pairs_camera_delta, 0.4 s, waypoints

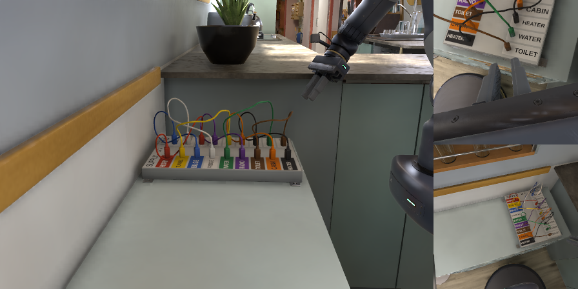R 263 -140 1206, -57 82 -5, -44 -26 86, 18. Base. Camera 383, 0 -96 -29

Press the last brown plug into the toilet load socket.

done
